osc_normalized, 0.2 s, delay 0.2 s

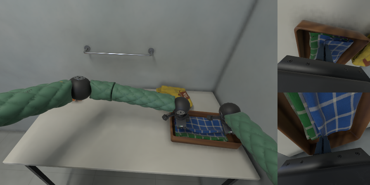R 936 -543 60, 27 -25 -93, 91 37 17, 3. L 840 -302 61, 22 -14 -96, 91 37 16, 3. Base. Camera 264 -315 745, 68 36 -64, 48 -88 2

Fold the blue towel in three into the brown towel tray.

[-0.013, -0.001, -0.011, -0.001, 0.006, -0.001, 0.90, -0.009, -0.002, -0.011, -0.002, 0.003, 0.003, 0.89, 0.000, 0.000, 0.000]
